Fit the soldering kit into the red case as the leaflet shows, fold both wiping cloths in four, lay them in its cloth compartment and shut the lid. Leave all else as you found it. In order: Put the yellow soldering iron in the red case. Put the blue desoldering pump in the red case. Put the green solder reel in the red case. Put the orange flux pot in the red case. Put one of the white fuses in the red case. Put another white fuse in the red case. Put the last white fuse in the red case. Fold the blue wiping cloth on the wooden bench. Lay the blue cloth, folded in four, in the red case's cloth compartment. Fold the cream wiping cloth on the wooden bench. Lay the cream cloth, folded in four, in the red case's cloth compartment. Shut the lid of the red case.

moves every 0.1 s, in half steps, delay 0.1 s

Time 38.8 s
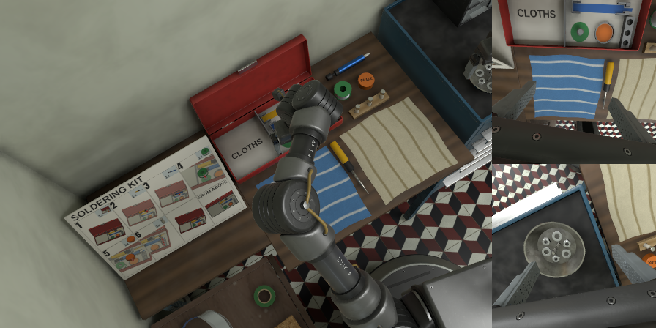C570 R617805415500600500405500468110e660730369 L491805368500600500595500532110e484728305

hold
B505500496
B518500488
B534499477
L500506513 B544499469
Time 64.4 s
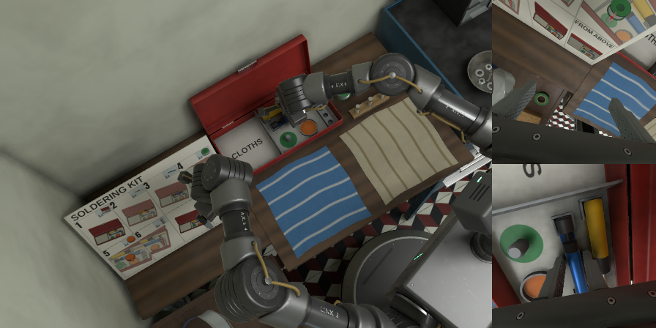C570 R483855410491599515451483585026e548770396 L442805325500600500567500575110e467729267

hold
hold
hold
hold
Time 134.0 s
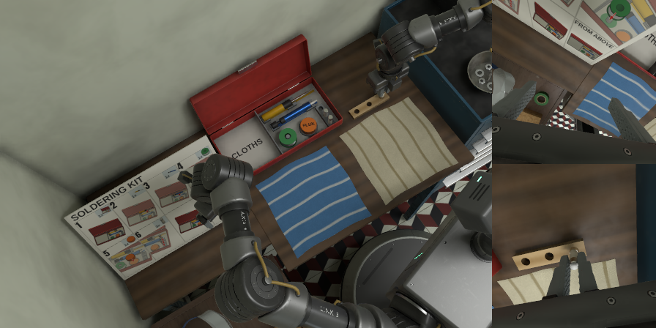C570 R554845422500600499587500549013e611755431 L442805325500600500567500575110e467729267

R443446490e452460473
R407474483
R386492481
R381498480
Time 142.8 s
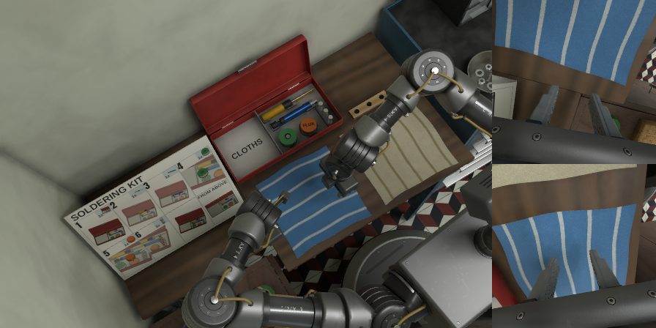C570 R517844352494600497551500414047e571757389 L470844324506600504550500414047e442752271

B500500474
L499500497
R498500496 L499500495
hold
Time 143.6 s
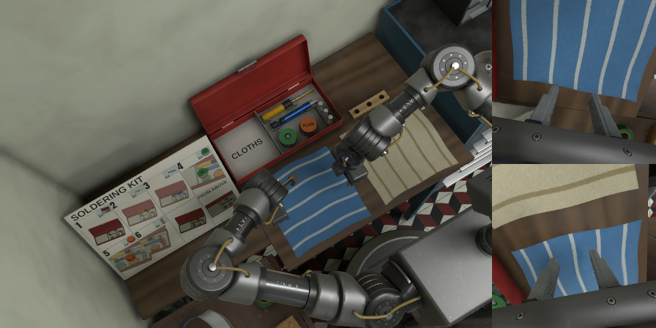C570 R522844356494600497545500411047e575757390 L472844331507600503545500411047e442752278

R504534500500496500500 L506534494500496500500e487538506
R506544501500496500500 L507544495500496500500
R506546501 L507546495500496500500
R506540501500498500500 L506538497
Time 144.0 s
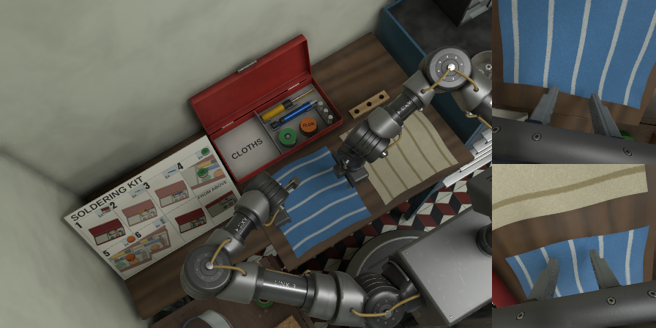C570 R523852356494600497547500412047e574764392 L474852330506600503547500412047e440760280

R504528500 L504528498500498500500
R503518499 L501520498
R500510500 L500510500
R500506500500500500497
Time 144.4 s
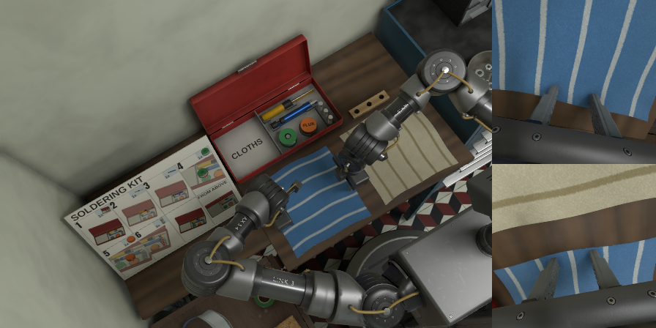C570 R523857356494600497548500412047e574767392 L474857330506600503548500412047e439763281

L500504500
hold
hold
hold
R500506500499498502497 L500504500500500500496
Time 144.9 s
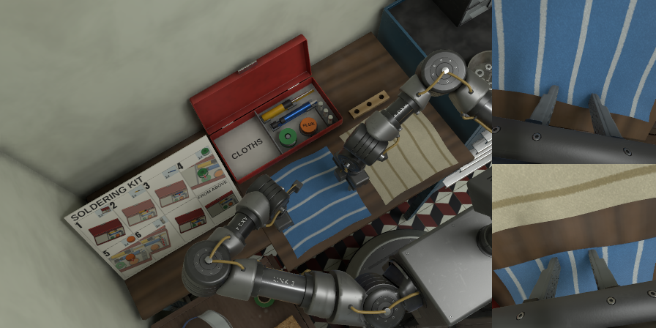C570 R523857356494600497548500412044e574767392 L474857330506600503548500412047e439763281

R500506500499498502490 L500504500500500500490
R499506502500500500490 L500504500500500500490
R499506502500502500490 L500504500500500500490
R499506502500500500490 L499504502500500500490
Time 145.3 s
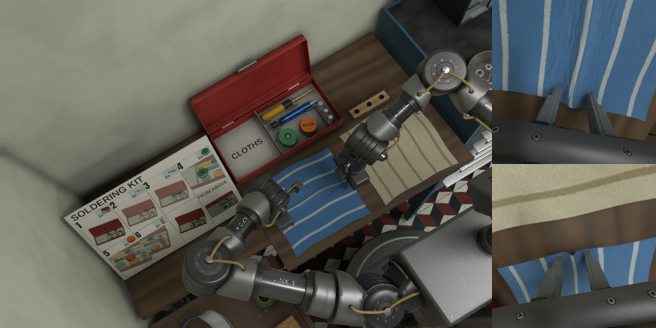C570 R523857356494600497548500412025e574767392 L475857330506600503548500412030e439763282

R500506500500500500490 L499504502500500500490
R500506500500500500490 L499504502500500500490
R499506502500500500492 L498504499500500500491
R499506502500500500494 L498504499500500500491
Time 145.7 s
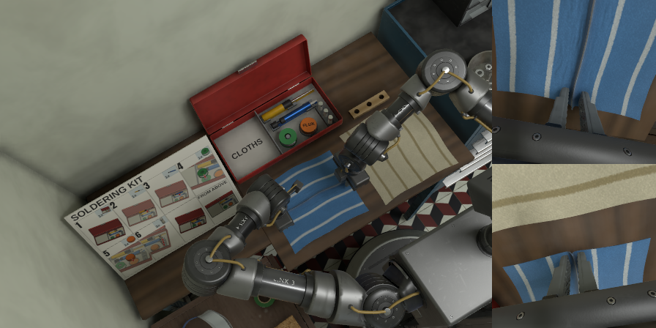C570 R523857356493600497548500412006e574767392 L475857330506600503548500412011e439763282

L498504499500500500495
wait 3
L499504502
hold
hold
R499492502498500499500 L498492499498500499500
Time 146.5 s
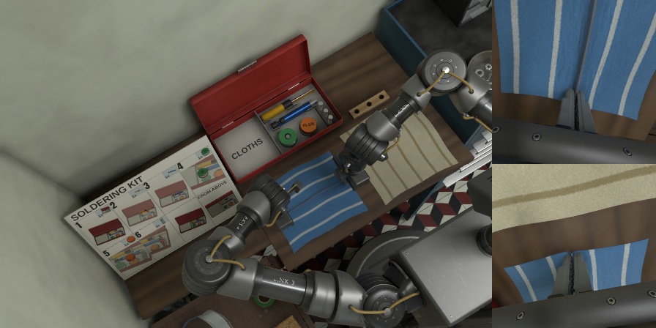C570 R523857356493600497548500412004e574767392 L475857330506600503548500412002e439763282

R500476500497500498500 L498474499497500498500
R502446501495500497495 L500444500495500497500
R503420499495500497500 L501418498495500497500
R504408498493500496500e520438493 L502408497493500496500e517442482
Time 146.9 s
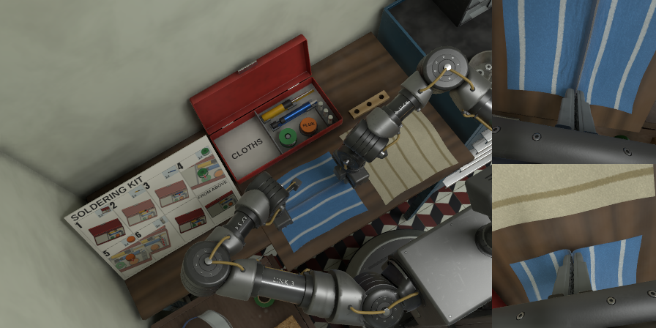C570 R523849357495600494548497412003e576760393 L474849330507600501548497412002e441757279

R507404495491500495500e524424486 L503404495491500495500
R514408483488500493500e528424484 L511410481488500493500
R526416466486500492500e524440486 L523416463486500492500
R542440446483498490500 L540440438482498492500
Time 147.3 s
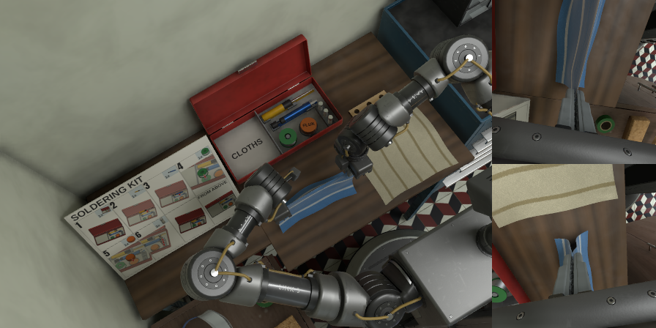C570 R525829354499599487548489413002e582746390 L476829327512599494548489413002e445746274

R552466433482496487500 L552466424478496490500
R545494445482496487500 L546494436478496490500
R527516472483498490500 L525514464483498490500
R502534508486500492500 L499534502486500492500
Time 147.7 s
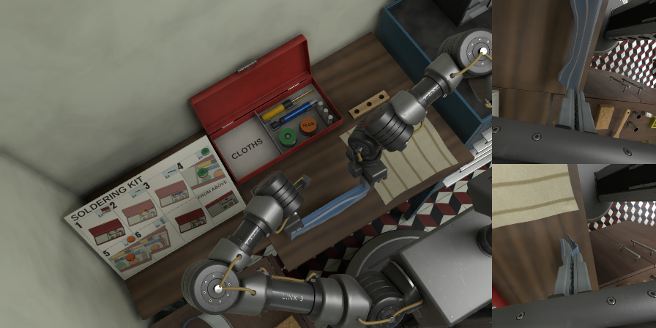C570 R534823343505597476549477416002e583746392 L485823315518597483549477416002e445744271

R483546538491500492500 L480546535490500494500
R472548553492500493500 L469550551490500497500e500516564
R469546558495500497500 L464548555494500499500e505514565
R467546562498500499500 L465544558e505518560
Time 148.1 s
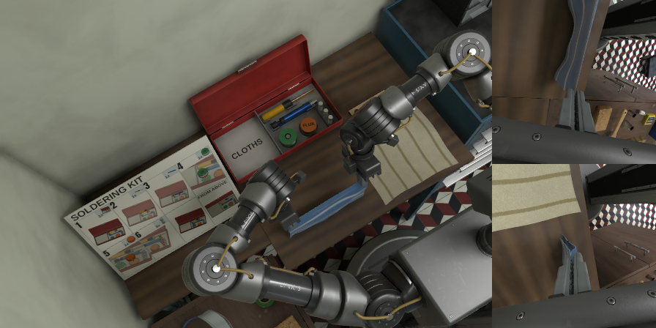C570 R530832349511594467547466419002e581755395 L481832321523594474547466419002e445748284

R466548564 L464546560e507522561
R466548564 L462548559e508522560
R466550564 L461550561500500500500e509524561
R468550560 L463550557
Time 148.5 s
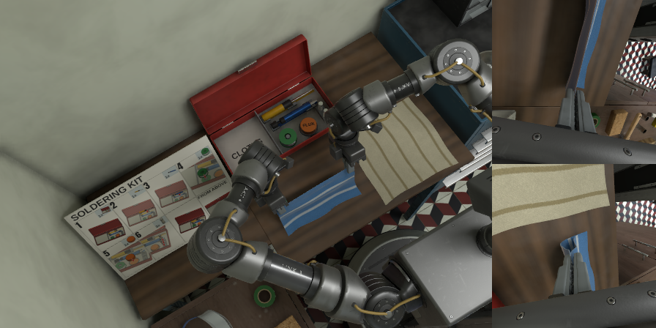C570 R523841362511594466547465419002e577760393 L474841334524594474547465419002e446753296

R469550558 L467550555
R471548555 L469548551
R474546550 L469546547
R479536541 L475536536
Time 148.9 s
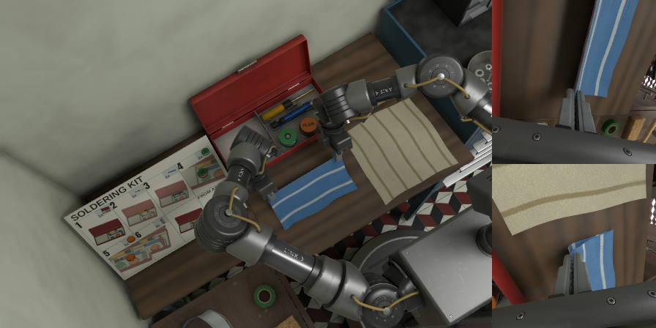C570 R516851374511594466547465419002e570767388 L467850346524593474547465419002e449759308

R485526531 L481526526
R493512517 L490514513
L496506502
R503504502
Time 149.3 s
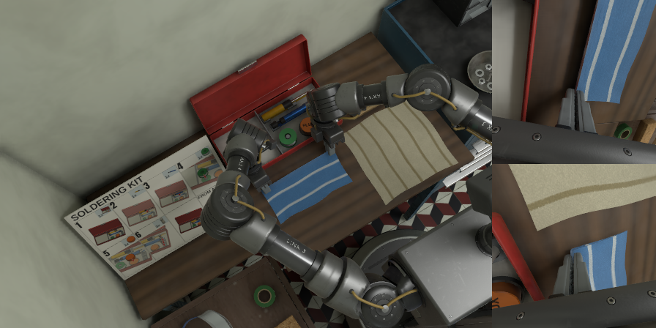C570 R513854379510594467547466419002e567770385 L464855351524594474547466419002e451761312

hold
hold
R501504503501500498510 L497504501499500502510
R500504504 L496504502
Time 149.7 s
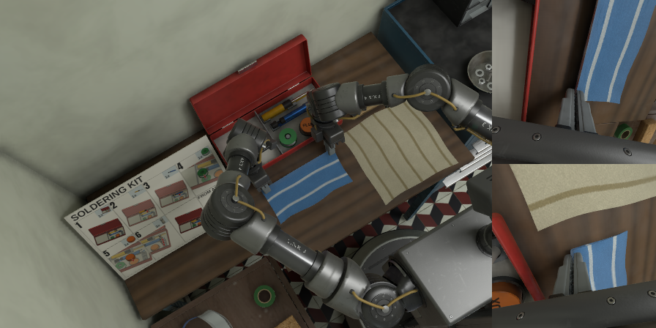C570 R513855379510594467547466419002e567770385 L464854351524594474547466419002e451761312

R496502511 L491502508
R492496518 L488496516
R492476518 L490474517
R497454514 L496452511500504500504
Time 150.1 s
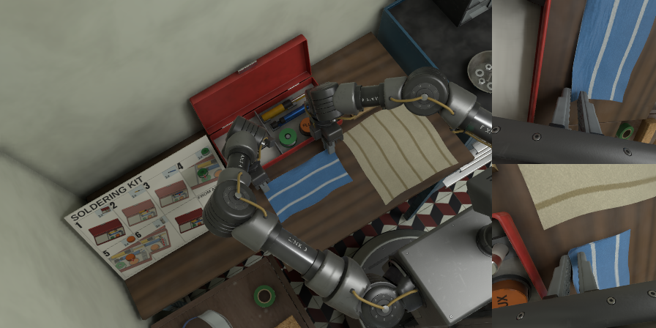C570 R512854382511594467547466419012e565770382 L463854353523594474547466419012e453760315

R516442512502500501500 L509442505504516500500
R542446508505500503507 L525448500509532500507e516452493
R575468513509500505500 L541468500513552501500e516456493
R601490516510500506512 L553490500516568500507e514468496
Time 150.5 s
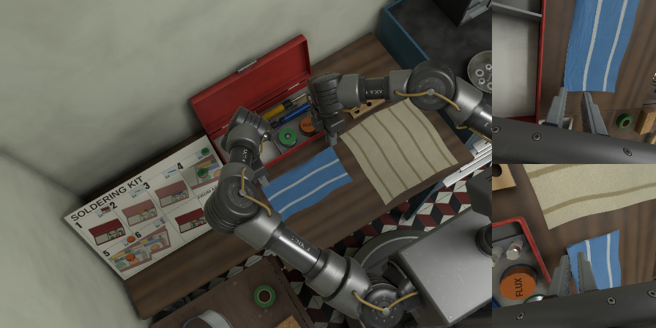C570 R517843384510595470547469418012e575760391 L465843354519595475533470411023e456751313

R609500518512500507500 L555502501517574498500e509478496
R608502516512502507506 L550504501517574498508e509480496
R608502513512502507500e611484563 L549504498520574497500e505488496
R609502514510500506505e608484550 L551502499520574497507e496500495
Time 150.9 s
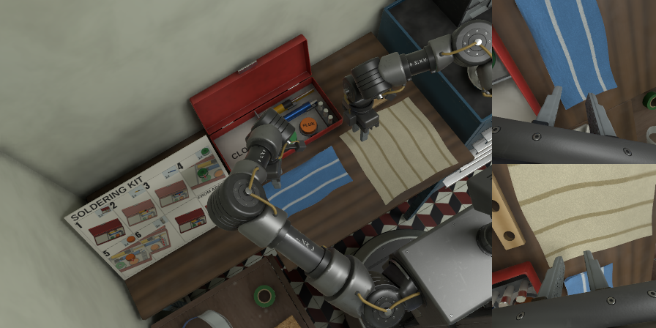C570 R540843388504598478548479415030e600756409 L476843354507598480480482404038e458747313

R611502515510500506500 L553500500520574497500
R610504517512500507505 L554502503519574499506
R612504518513502505500 L554502503517570498500
R609502514511502504504 L547502502514560499500
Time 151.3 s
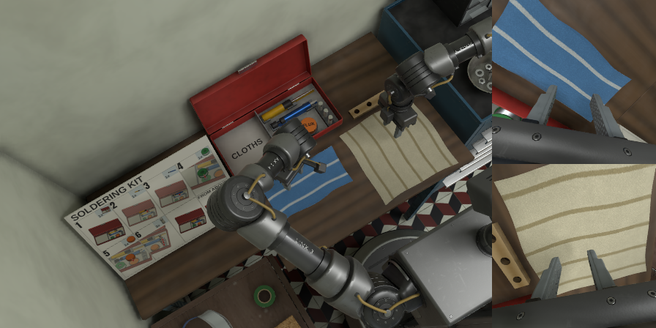C570 R564843391498599488548490413040e624754417 L488843355500600493431495427051e458746313

R599500512511500504500e597492511 L534502501510542499500
R585500512509500505500e588492504 L521502500507526499500
R564502509505500503500 L510500499
R538502506504500500500 L503500499501504498503
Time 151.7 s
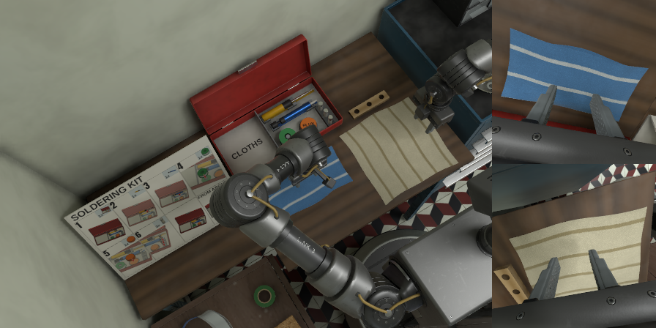C570 R584844394494600495548499412044e643753419 L495844355499600500414499449051e459745314

R519502504503500499500
hold
L498500499500498500500
hold
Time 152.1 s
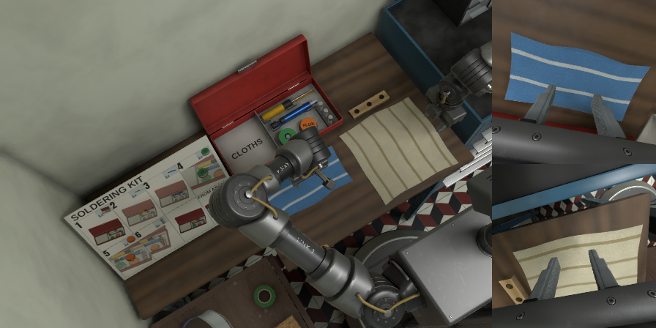C570 R588844395493600497548500412044e645754419 L495844355500600500413500450054e459746313

hold
hold
hold
L499510502
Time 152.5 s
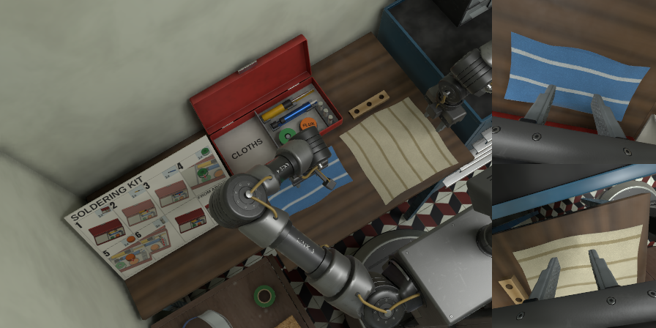C570 R588844395494600497548500412044e645754419 L495844355500600500414500450054e459746313

L498522503500498500500
L497538505500496500500
L496546507
L497544505500498500500e499526518
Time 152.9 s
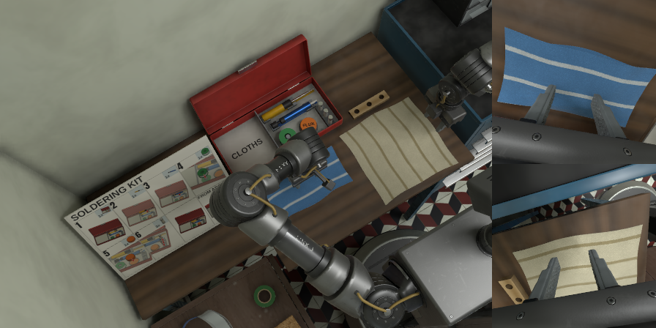C570 R588844395494600497548500412044e645754419 L494850356500600500415500448054e458749315

L498536503e501520514
R501498498 L500528500
L500520500500500500489
L500510500
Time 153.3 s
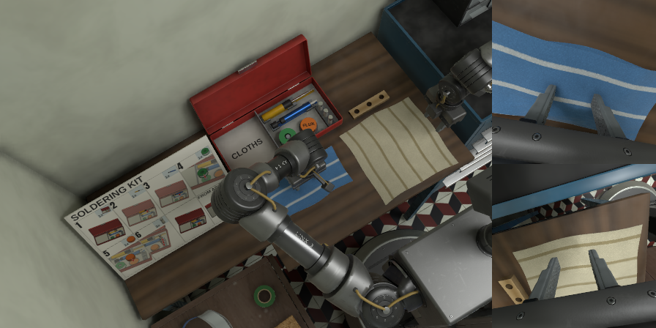C570 R588844394494600497548500412044e645753419 L494857356500600500415500448054e458755319

L500504500500500500490
L498506499500500500490
L498506499500500500490
L498506499500500500490
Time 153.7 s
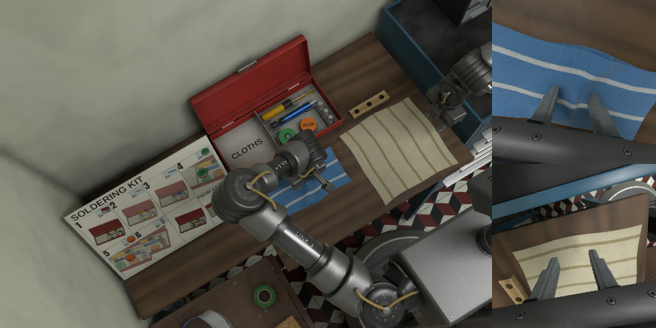C570 R588844394494600497548500412044e645753419 L494857356500600500415500448044e458755319

L498506499500500500490
L500506500500500500490
L500506500500500500490
L500506500500500500490
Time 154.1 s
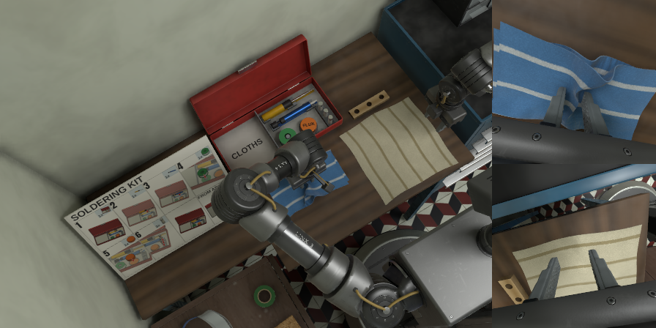C570 R588844394494600497548500412044e645754419 L494857356500600500415500448025e458755319

L498506499500500500490
L498506499500500500492
L498506499500498500492
L498506499500498500492
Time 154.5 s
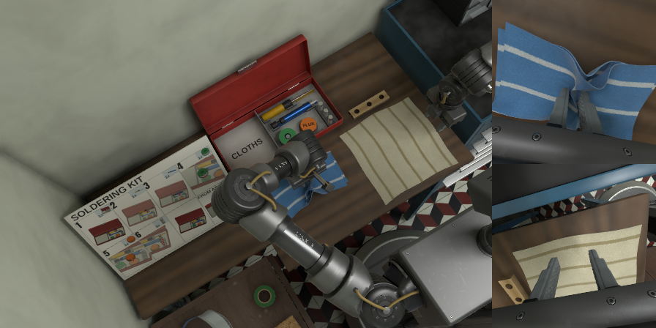C570 R588844394494600497548500412044e645754419 L494857356500600500415500447007e458755319

hold
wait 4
L498492499
L498476499
L500450500500500500495
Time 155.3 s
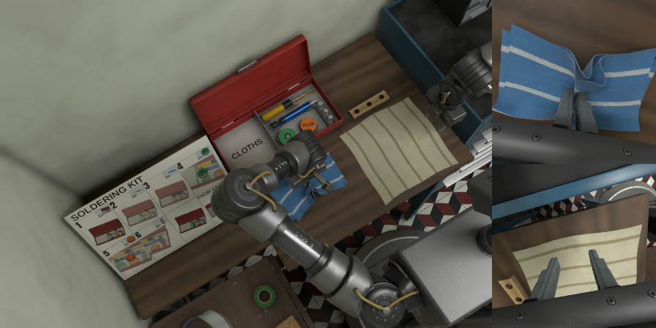C570 R588844394494600497548500412044e645754419 L494857356500600500415500447006e458755318

L501426498
L501412498e513438468
L501410498e515436465
L500412500
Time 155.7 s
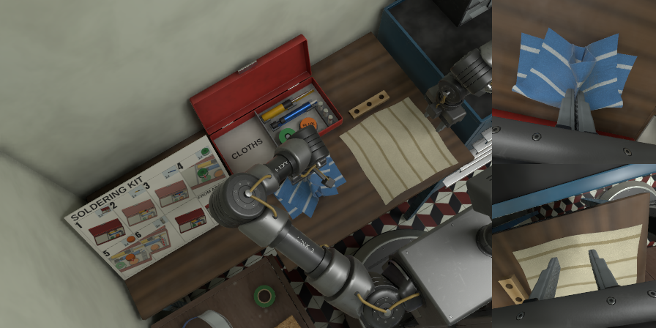C570 R588844394494600497548500412044e645753419 L494840356500600500415500447002e460741311

L500420500
L500440500
L500462500
L500482500
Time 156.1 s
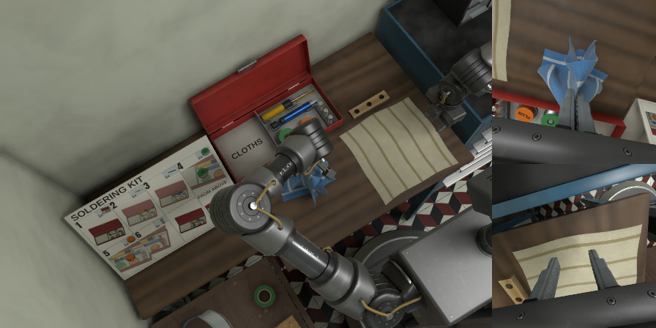C570 R588844394494600497548500412044e645753419 L494825356500600500415500447002e462734306

hold
L500500500
hold
hold
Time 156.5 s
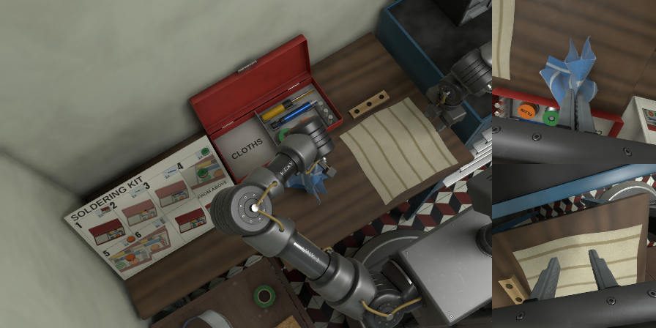C570 R588844394494600497548500412044e645753419 L494824356500600500415500447002e462734306

hold
hold
hold
hold
hold
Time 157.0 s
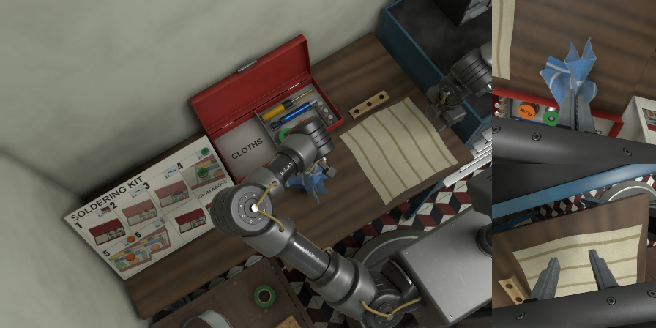C570 R588844394494600497548500412044e645753419 L494824356500600500415500447002e462734306

hold
L502490504500504500500
L504478509500506500500
L507462516500510500500
L510450519500514500500
L511444520500518500500e532464500
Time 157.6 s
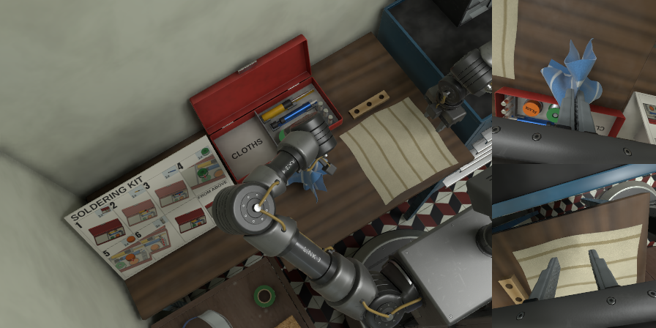C570 R587844394494600497548500412044e645753419 L495818359500600500412500452002e465730306

L511442520500518500500
L510444522500516500500
L509446521500516500500
L507458516500512500500
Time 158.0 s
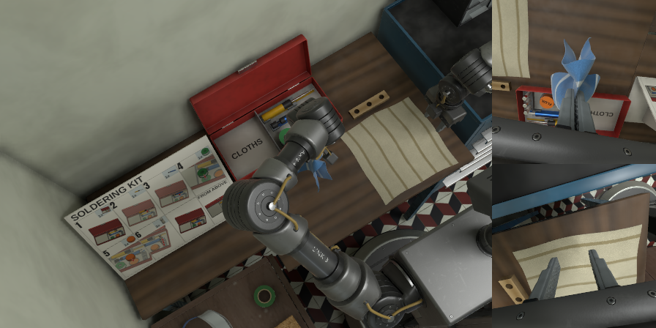C570 R588844394494600497548500412044e645753419 L497807362500600500407500462002e471724306

L506472510500508500500
L503486506
hold
hold
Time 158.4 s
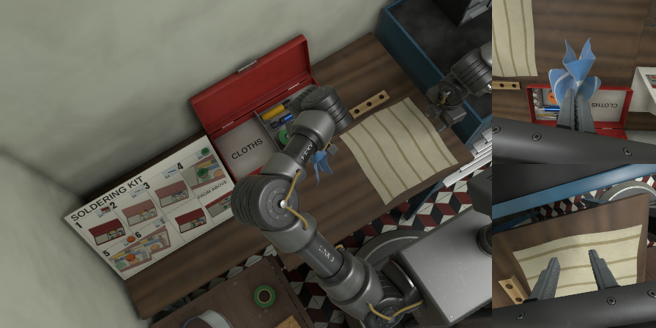C570 R588844394494600497548500412044e645753419 L498800365500600500405500468002e475721306

hold
hold
hold
hold
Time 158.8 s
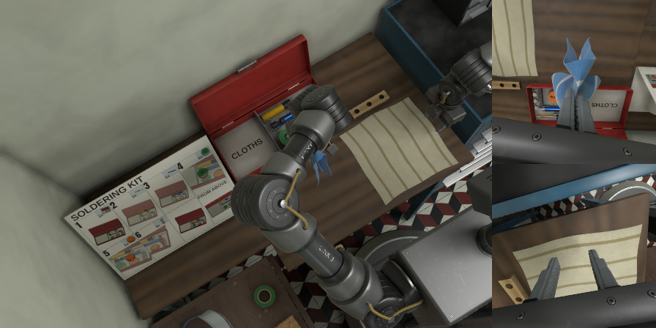C570 R588844394494600497548500412044e645753419 L498800365500600500405500468002e475721306

hold
hold
hold
hold
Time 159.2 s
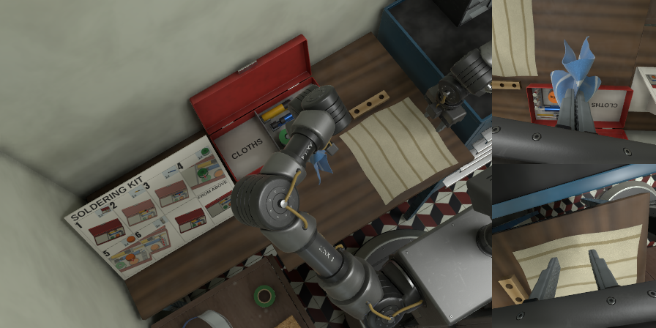C570 R588844394494600497548500412044e645753419 L498800365500600500405500468002e475721306

hold
hold
hold
hold
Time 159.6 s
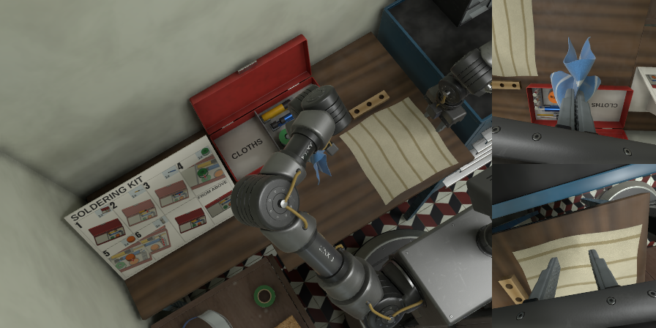C570 R588844394494600497548500412044e645753419 L498800365500600500405500468002e475721306

hold
hold
hold
hold
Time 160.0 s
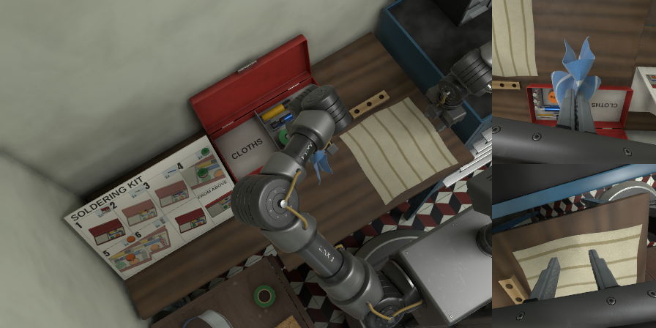C570 R588844394494600497548500412044e645753419 L498800365500600500405500468002e475721306

hold
hold
hold
hold
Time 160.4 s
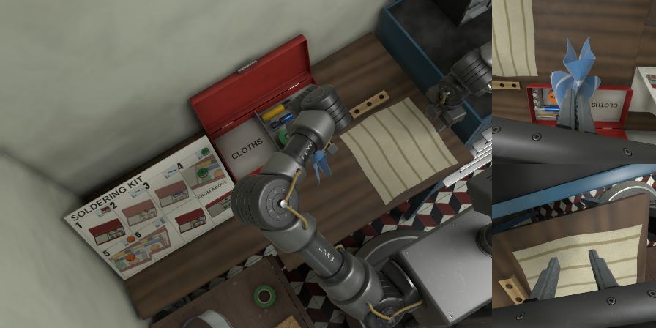C570 R588844394494600497548500412044e645753419 L498800365500600500405500468002e475721306

hold
hold
hold
hold
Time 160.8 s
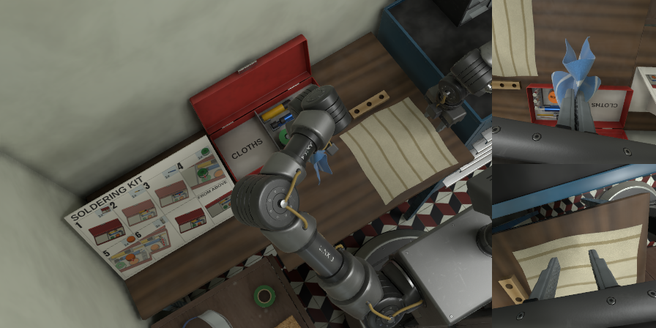C570 R588844394494600497548500412044e645753419 L498800365500600500405500468002e475721306

hold
hold
hold
hold
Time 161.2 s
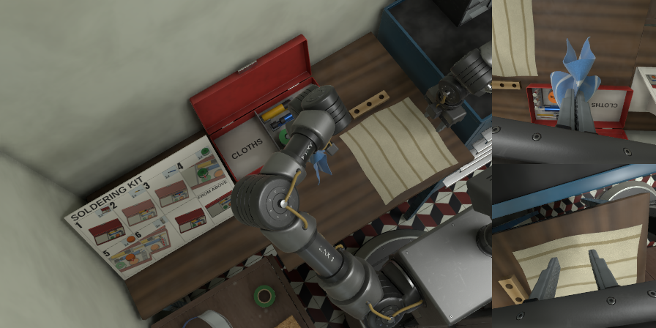C570 R588844394494600497548500412044e645753419 L498800365500600500405500468002e475721306

hold
hold
hold
hold
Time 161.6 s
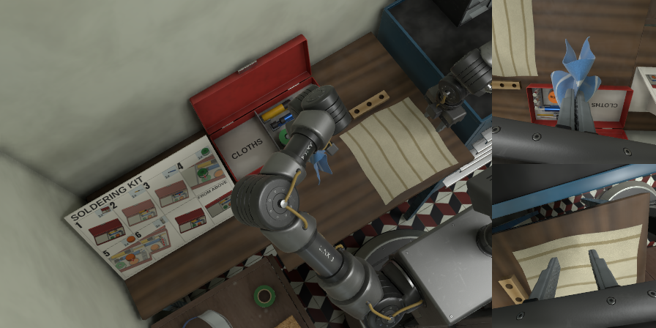C570 R588844394494600497548500412044e645753419 L498800365500600500405500468002e475721306

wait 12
L500506488497502501500
L501516478496502500500
L502526464494500499500
L503534454489500499500
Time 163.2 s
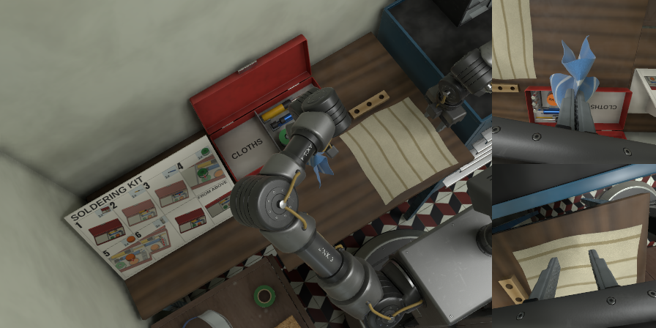C570 R588844394494600497548500412044e645753419 L498803362500600498405500469002e473722305

L503540446488500498500
L504540445488500498500e480514491
L506540446488500498500
L505540447487500499500
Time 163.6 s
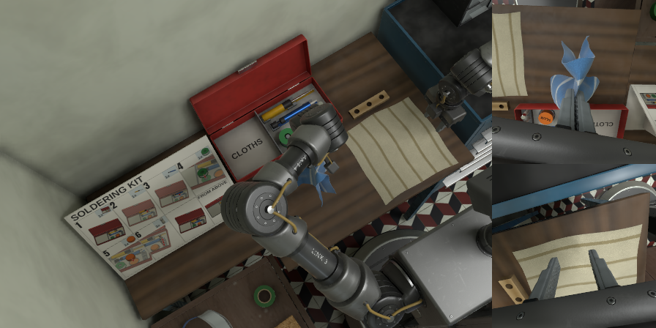C570 R587844394494600497548500412044e645753419 L499811351502599489405498469002e468726304

R500500500 L505540447485500498500
L505540447485500498500
L505542447486500497500
L504544449486500497500
